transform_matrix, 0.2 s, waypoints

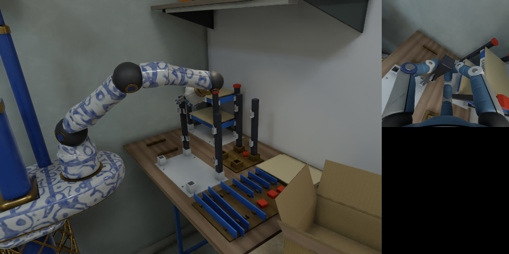R 543 0 276, -6 87 -50, 100 9 3, 14, tips 0 -22 146, 5 10 142, -5 10 142. Base. Camera -27 -1020 649, 47 79 -40, 84 -53 -7
matrix: -0.069 0.996 -0.064 0.543 0.491 0.090 0.866 0.000 0.868 0.028 -0.495 0.276; gripper: 0.014; thumb: 0.000 -0.022 0.146; index: 0.005 0.010 0.142; middle: -0.005 0.010 0.142
base: 0.000 0.000 0.000

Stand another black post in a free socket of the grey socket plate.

matrix: -0.071 0.995 -0.063 0.545 0.502 0.090 0.860 -0.003 0.862 0.029 -0.506 0.263; gripper: 0.010; thumb: 0.000 0.008 0.129; index: -0.014 -0.008 0.123; middle: 0.014 -0.008 0.123
base: 0.001 0.001 -0.001
